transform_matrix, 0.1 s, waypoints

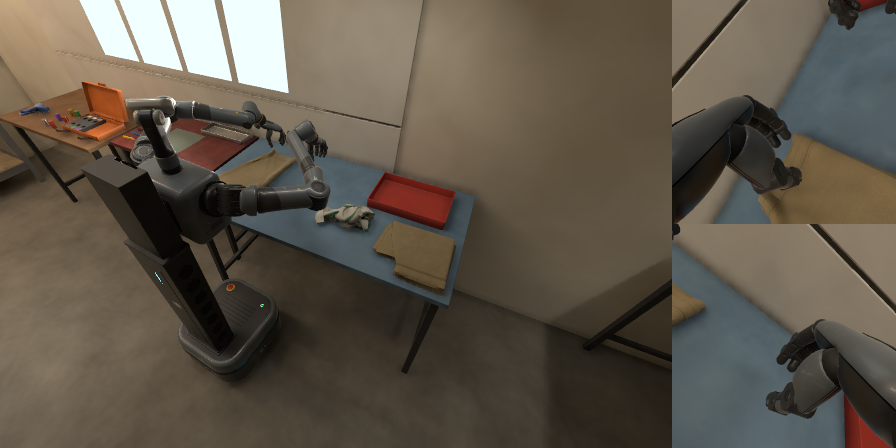R 660 -178 156, -1 0 -100, 100 6 -1, 40, tips 17 18 124, 26 75 125, 6 74 125, -15 75 121. L 677 78 146, 0 -1 -100, -85 53 0, 39, tips 17 -19 124, 26 -75 124, 6 -75 125, -15 -75 121. Base. Camera -423 -904 965, 62 35 -70, 50 -87 1
right matrix: -0.063 0.998 -0.008 0.660 0.998 0.063 0.005 -0.178 0.005 -0.008 -1.000 0.156; gripper: 0.040; thumb: 0.017 0.018 0.124; index: 0.026 0.075 0.125; middle: 0.006 0.074 0.125; ring: -0.015 0.075 0.121
left matrix: -0.530 -0.848 -0.001 0.677 -0.848 0.530 -0.007 0.078 0.007 -0.003 -1.000 0.146; gripper: 0.039; thumb: 0.017 -0.019 0.124; index: 0.026 -0.075 0.124; middle: 0.006 -0.075 0.125; ring: -0.015 -0.075 0.121
base: 0.000 0.000 0.000

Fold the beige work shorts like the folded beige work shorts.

right matrix: -0.226 0.974 -0.002 0.691 0.974 0.226 0.005 -0.091 0.005 -0.001 -1.000 0.146; gripper: 0.039; index: 0.026 0.074 0.124; middle: 0.006 0.075 0.125
left matrix: -0.529 -0.849 -0.001 0.696 -0.849 0.529 -0.007 0.124 0.006 -0.002 -1.000 0.136; middle: 0.006 -0.073 0.124; ring: -0.016 -0.075 0.121
